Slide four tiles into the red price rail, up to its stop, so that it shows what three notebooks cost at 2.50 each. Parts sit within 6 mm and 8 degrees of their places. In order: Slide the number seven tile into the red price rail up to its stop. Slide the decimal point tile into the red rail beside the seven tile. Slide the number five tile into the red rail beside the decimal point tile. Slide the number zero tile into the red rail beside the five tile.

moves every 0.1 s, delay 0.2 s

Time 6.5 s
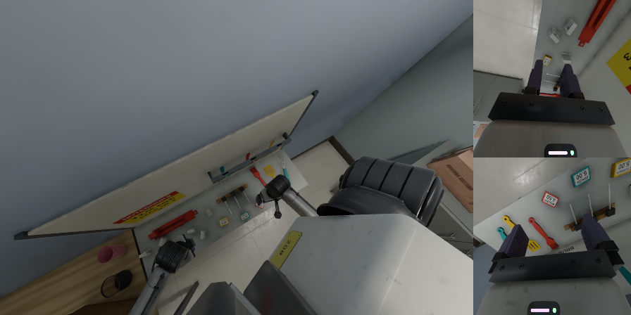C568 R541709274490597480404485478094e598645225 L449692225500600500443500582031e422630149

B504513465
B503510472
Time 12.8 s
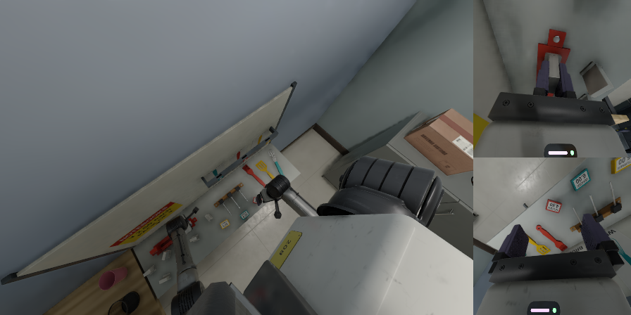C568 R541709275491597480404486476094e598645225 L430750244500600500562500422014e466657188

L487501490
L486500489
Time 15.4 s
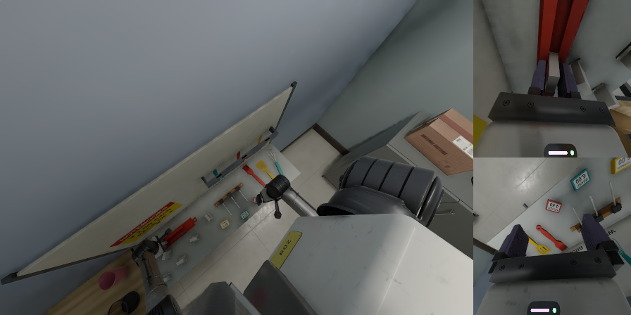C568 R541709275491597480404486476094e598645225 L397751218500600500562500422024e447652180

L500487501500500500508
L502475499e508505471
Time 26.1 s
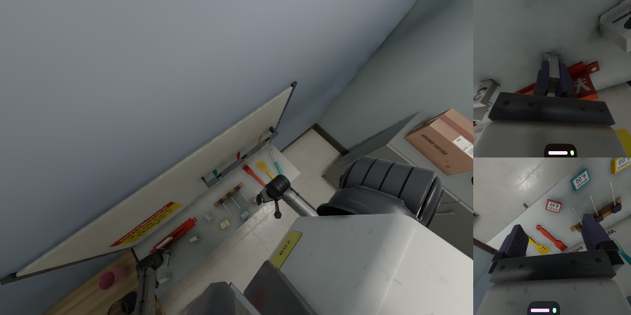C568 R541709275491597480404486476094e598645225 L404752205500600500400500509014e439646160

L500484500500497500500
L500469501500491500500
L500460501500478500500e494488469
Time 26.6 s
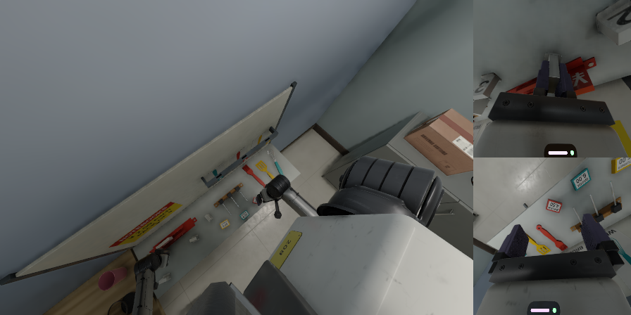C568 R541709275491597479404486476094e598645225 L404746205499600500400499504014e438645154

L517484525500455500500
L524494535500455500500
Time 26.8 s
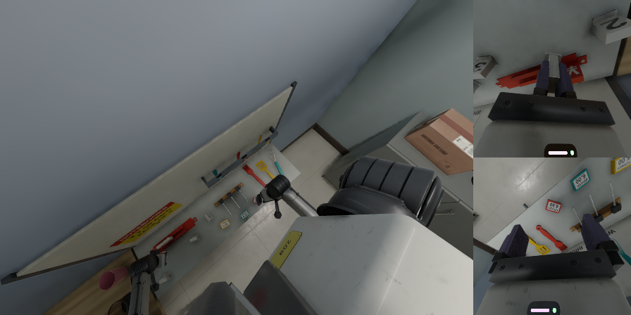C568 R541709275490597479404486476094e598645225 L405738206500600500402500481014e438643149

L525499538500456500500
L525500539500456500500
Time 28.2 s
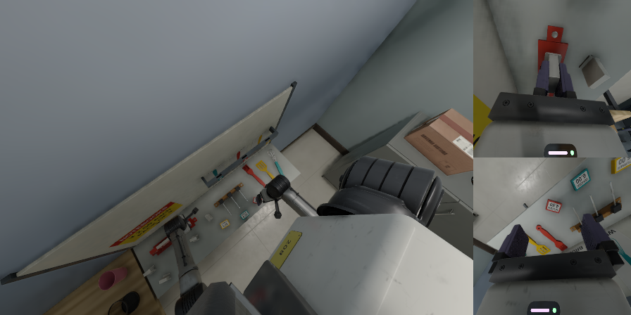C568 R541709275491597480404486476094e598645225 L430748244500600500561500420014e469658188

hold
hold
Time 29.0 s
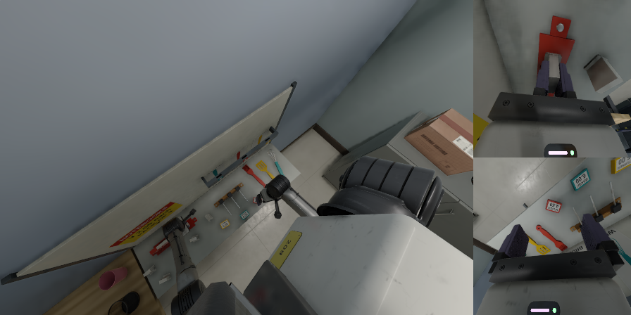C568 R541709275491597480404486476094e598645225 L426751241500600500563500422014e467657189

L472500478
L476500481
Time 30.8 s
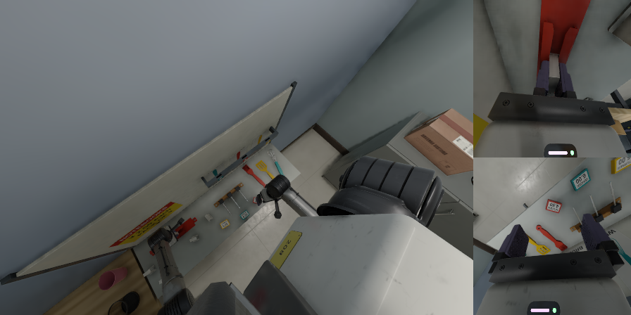C568 R541709275491597480404486476094e598645225 L412750230500600500563500422014e458655183

hold
hold
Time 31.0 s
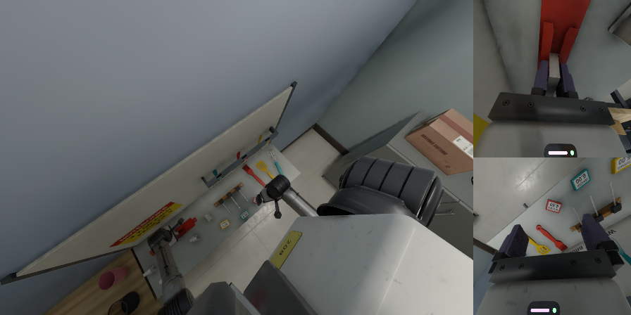C568 R541709275491597480404486476094e598645225 L412750230500600500563500422022e458655183

hold
L500485500500502500508
L502471501500507500500
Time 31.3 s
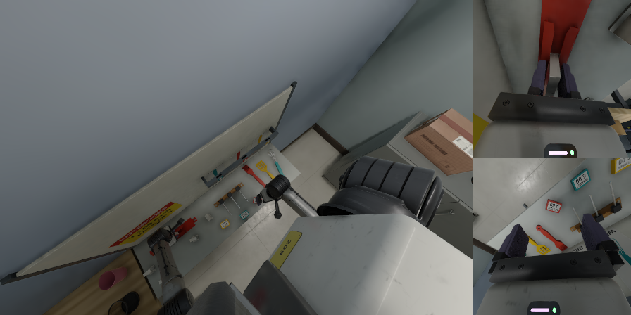C568 R541709275491597480404486476094e598645225 L412750230500600500563500422024e458655183

L514470506500520500500
L529480514500533500500
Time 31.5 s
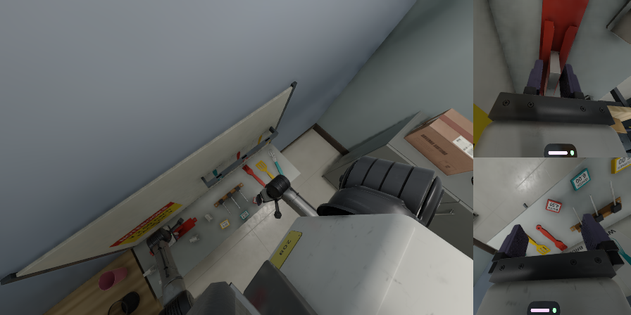C568 R541709275491597480404486476094e598645225 L412747230500600500561500421032e459656182

L543491522500540500500
L550499525500541499500
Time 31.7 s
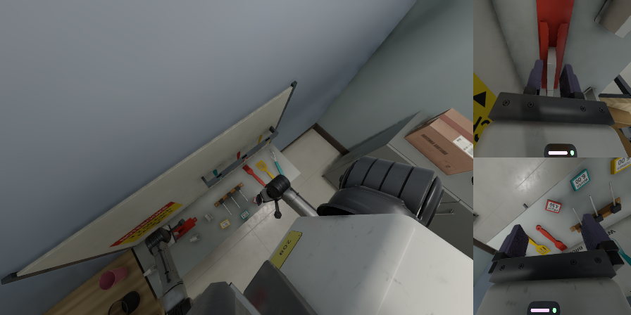C568 R541709275490597479404486476094e598645225 L415741232500600500547500412032e461657177

L552502527500540499500
L552503526500540500500e506501505
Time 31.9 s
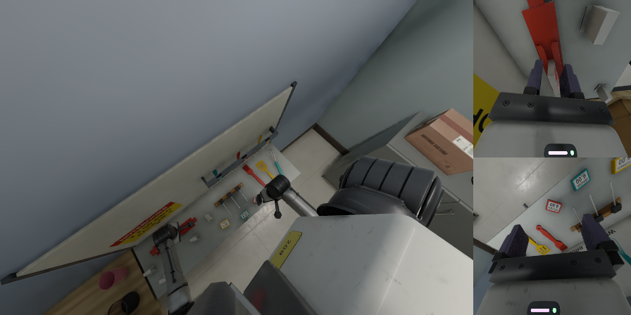C568 R541709275491597479404486476094e598645225 L424739236499600500520500402032e463657174

L551503526500540500500
L549503525500539500500
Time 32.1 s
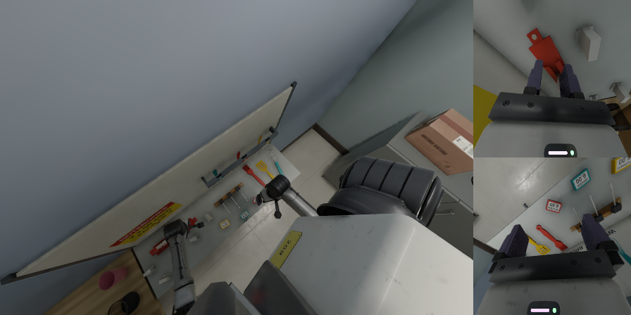C568 R541709275491597480404486476094e598645225 L435740242500600500491500400032e465658175

L545502524500535499500
L538502519500529499500
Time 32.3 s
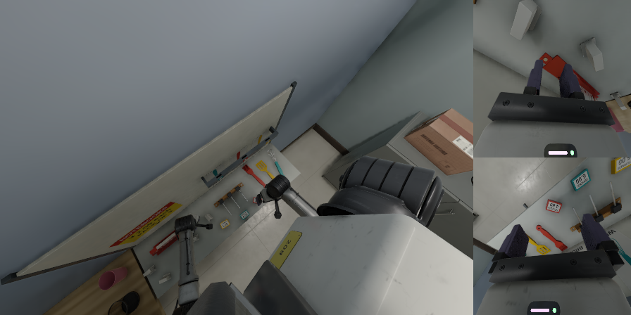C568 R541709275491597479404486476094e598645225 L445741247499600500463499407032e466658177

L523501512500519500500
L510500505500509500500
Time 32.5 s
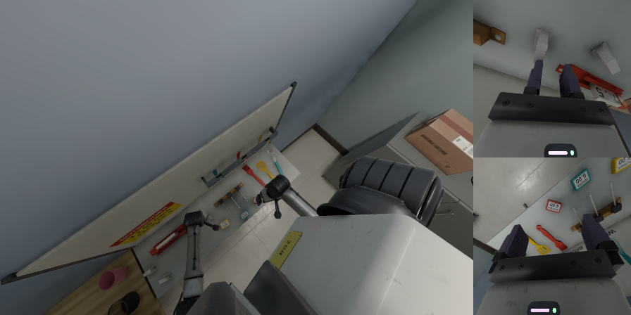C568 R541709275491597480404486476094e598645225 L455741252500600500442500419032e468658179

L502500501
L500500500
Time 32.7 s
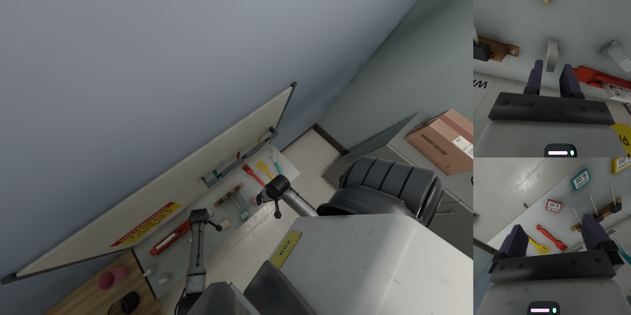C568 R541709275491597480404486476094e598645225 L459741254499600500433499426032e469658182

hold
hold
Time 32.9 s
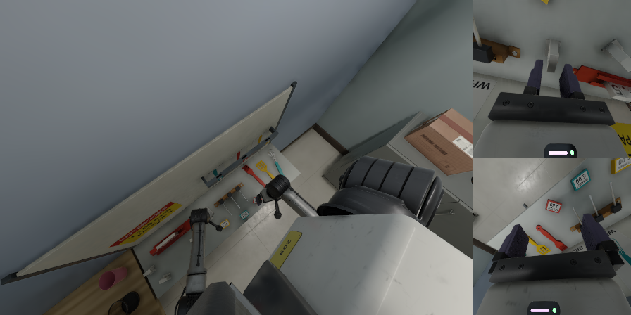C568 R541709275491597480404486476094e598645225 L459741254500600500432500427032e469658182

L500509500
L500519500
L500523500
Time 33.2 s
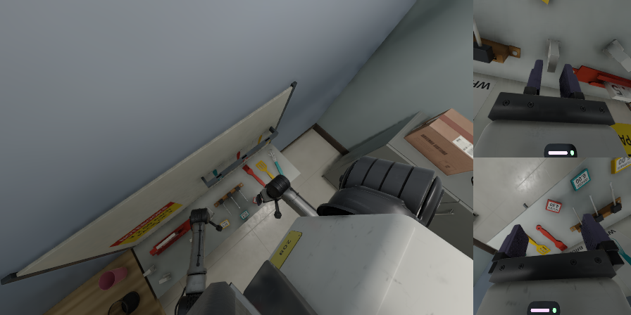C568 R541709275491597479404486476094e598645225 L459741254500600500432500426032e469658182

L500522500500500500468
L500515500
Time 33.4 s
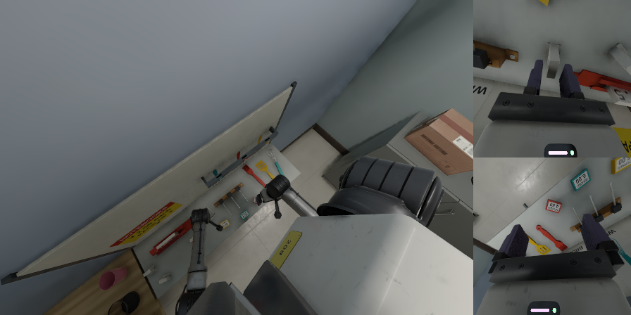C568 R541709275491597480404486476094e598645225 L459746254500600499432500426032e469658184

L500508500
hold
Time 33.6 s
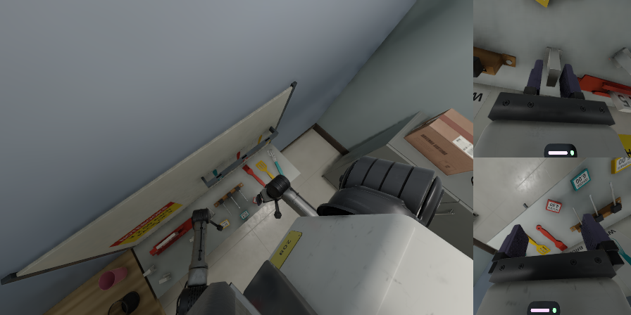C568 R541709275491597480404486476094e598645225 L459751254500600499432499426031e470658187

hold
hold
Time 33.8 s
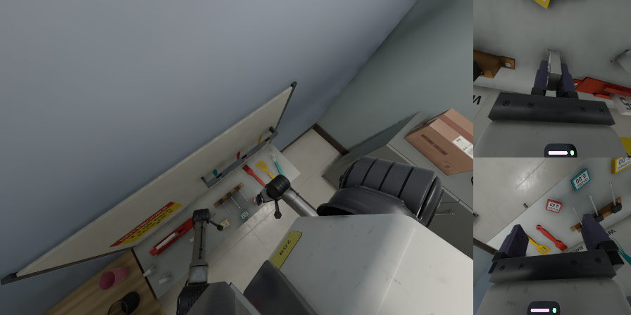C568 R541709275491597480404486476094e598645225 L459752254500600499432500426015e470658189

L500487500501501500500
L500473500500504500500
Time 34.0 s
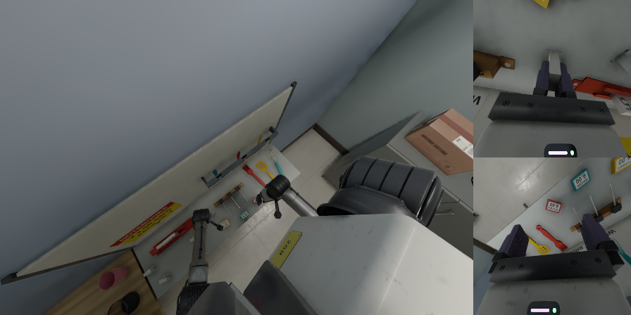C568 R541709275491597480404486476094e598645225 L459752254500600499432500426014e470658189

L499463499500517500500
L497462499500530500500e476497479
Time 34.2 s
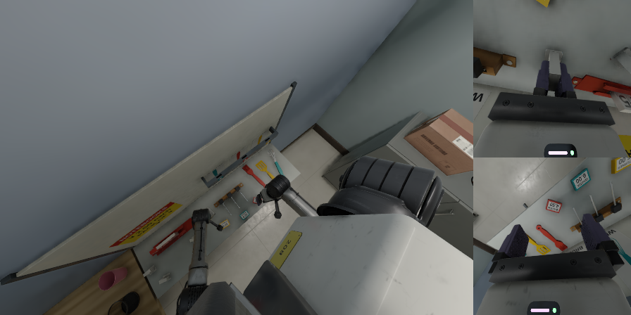C568 R541709275491597480404486476094e598645225 L459748254500600500432500427014e470658187

L488469496500537500500
L477480492499539500500
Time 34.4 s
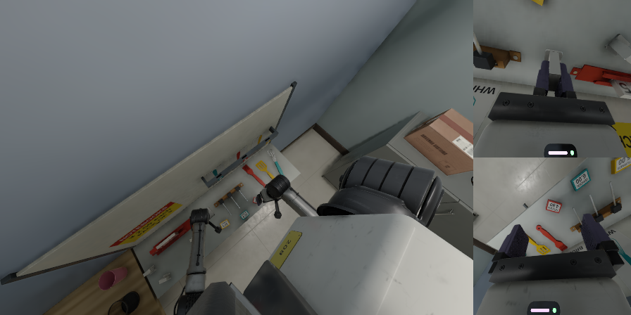C568 R541709275491597479404486476094e598645225 L459741254500600500422500438014e468658182

L468491489499539499500
L462497488500539499500
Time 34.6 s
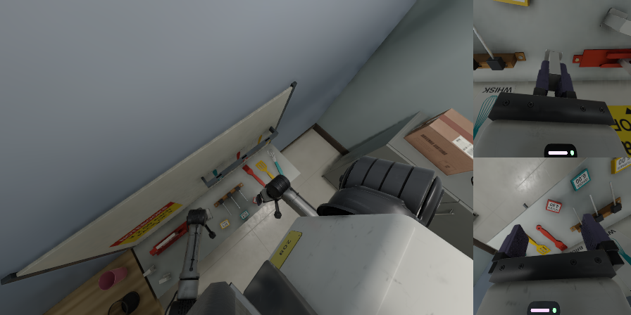C568 R541709275491597479404486476094e598645225 L456735253499600500408500461014e462657179

L459499487500539500500
L460500486500539500500
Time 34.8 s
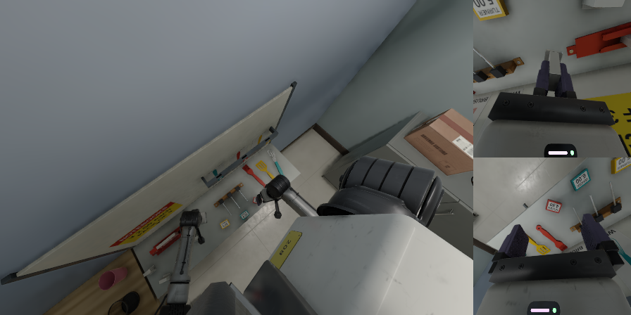C568 R541709275491597479404486476094e598645225 L449734251500600500401500488014e454655177

L464504487500538500500
L469510489500538500500
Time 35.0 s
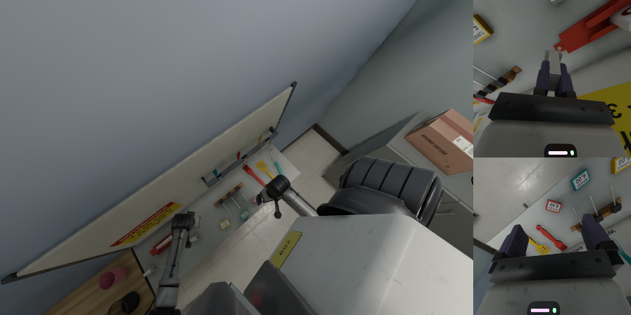C568 R541709275490597479404486476094e598645225 L441733248500600500401500515014e447652175

L481521494500538500500
L491531497500536500500
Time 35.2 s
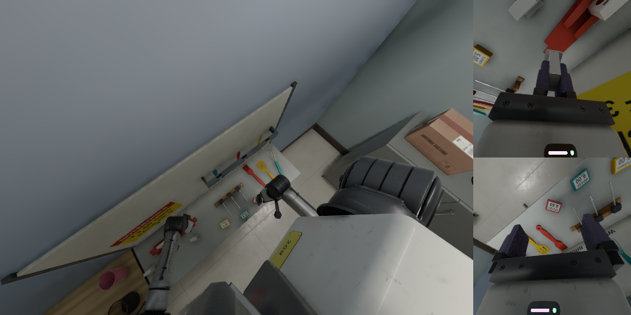C568 R541709275490597479404486476094e598645225 L433735245500600500409500541014e440648174

L499534500500526500500
L500529500500515500500
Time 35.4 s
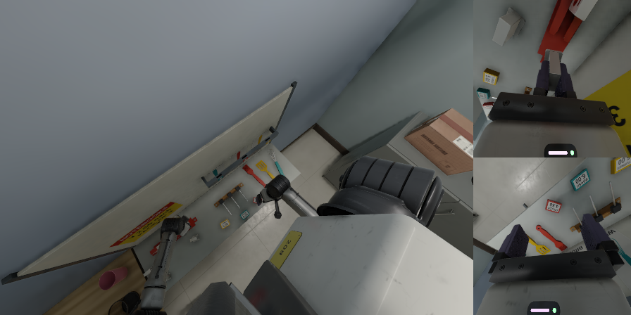C568 R541709275490597480404486476094e598645225 L430740244500600500423500564014e437647176

L500518500
L500509500500502500500
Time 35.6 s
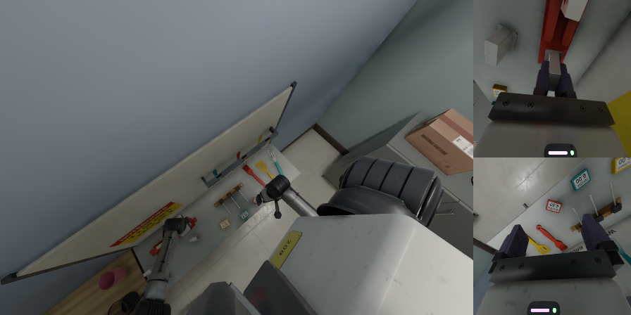C568 R541709275491597480404486476094e598645225 L430747244500600500435500576014e439647181

hold
hold
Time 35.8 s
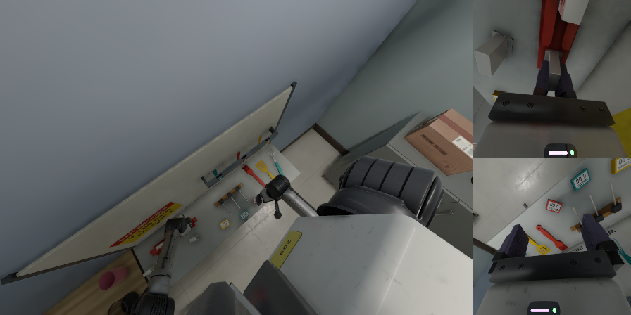C568 R541709275491597480404486476094e598645225 L430750244500600500437500578014e441648185

hold
hold
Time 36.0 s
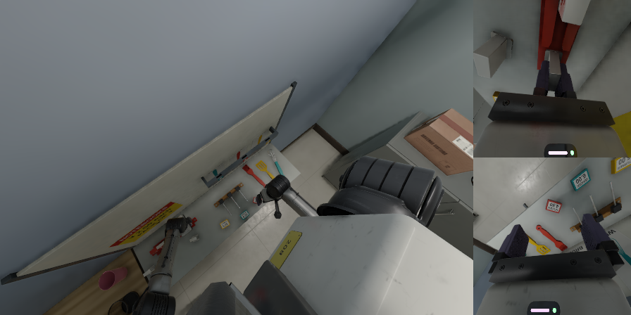C568 R541709275491597480404486476094e598645225 L430750244500600500437500578014e441648186

L495500496
L491501493
L487501490
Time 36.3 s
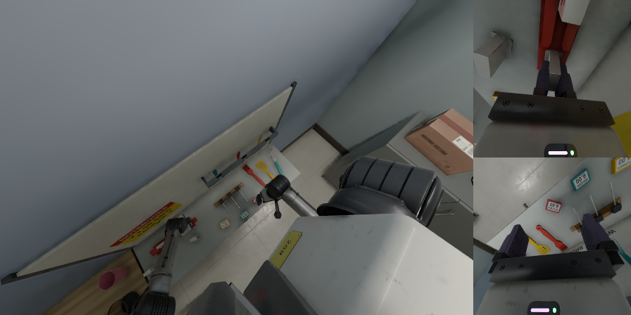C568 R541709275491597480404486476094e598645225 L430750244500600500437500578014e441648186

L486500489
L484500487
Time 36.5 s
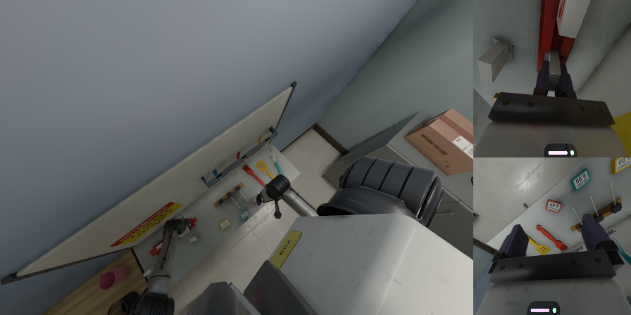C568 R541709275491597479404486476094e598645225 L427751242500600500437500578014e440648185

L484500487
L488500490
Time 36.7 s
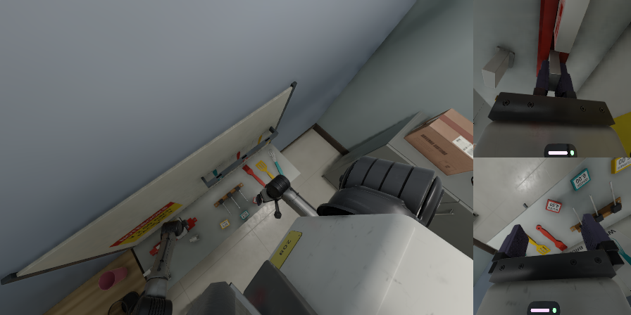C568 R541709275491597480404486476094e598645225 L424751240500600500437500578014e439647184

L493500495
L497500498
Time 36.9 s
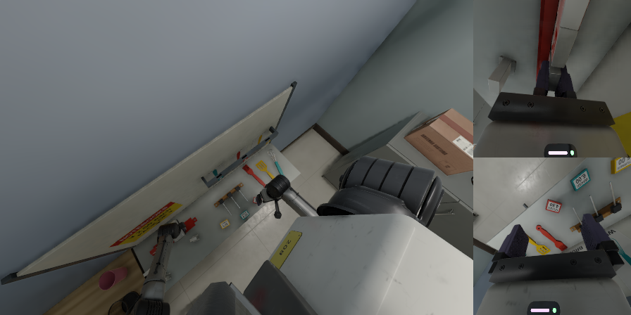C568 R541709275491597479404486476094e598645225 L421751237500600500437500578014e438647182

hold
L500500499
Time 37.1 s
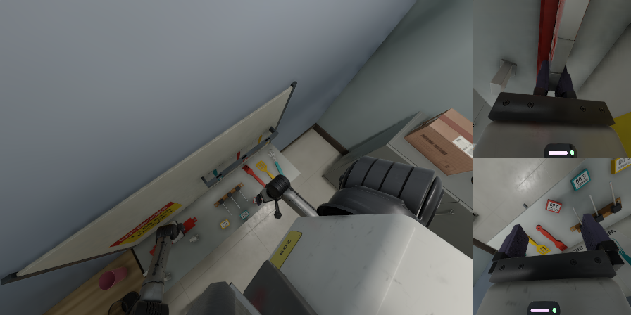C568 R541709275491597479404486476094e598645225 L420751236500600500437500578014e437646181

hold
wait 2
L500500501500500500510
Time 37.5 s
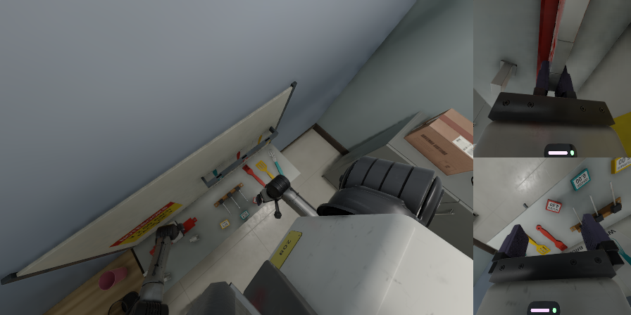C568 R541709275491597480404486476094e598645225 L420751236500600500437500578014e437646181

hold
hold
hold
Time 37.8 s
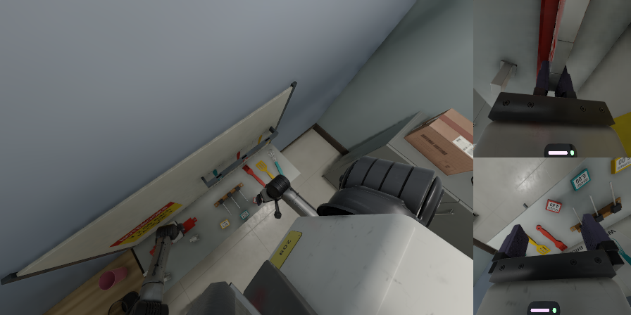C568 R541709275491597479404486476094e598645225 L420751236500600500437500578015e437646181

hold
hold
